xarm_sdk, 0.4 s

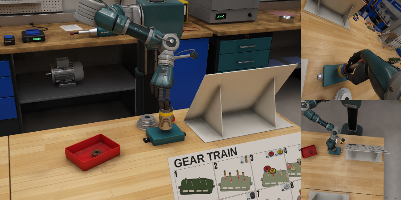R 540 -80 1012, 0 0 -100, 90 -44 0, 28, tips 13 25 124, 23 68 125, 6 67 125, -11 42 56, -22 42 51. Base. Camera 1737 -421 1583, -89 21 -41, 22 97 1
arm.set_servo_cartesian([539.6, -79.8, 1012.0, 179.9, -0.4, 63.6])
arm.set_gripper_position(248)
arm.move_thumb(12.9, 24.8, 123.5)
arm.move_index(23.5, 68.5, 125.2)
arm.move_middle(5.7, 67.2, 124.8)
arm.move_ring(-10.5, 42.4, 56.0)
arm.move_little(-22.0, 41.7, 51.3)
base.move(0.0, 0.0, 0.0)

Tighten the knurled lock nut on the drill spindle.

arm.set_servo_cartesian([539.7, -78.5, 1013.4, 179.8, -0.4, 20.5])
arm.set_gripper_position(104)
arm.move_thumb(20.8, 46.9, 116.4)
arm.move_index(21.9, 55.8, 122.0)
arm.move_middle(5.6, 56.3, 120.7)
arm.move_ring(-10.7, 42.6, 55.7)
arm.move_little(-21.3, 40.9, 51.9)
base.move(0.1, 0.1, 0.0)
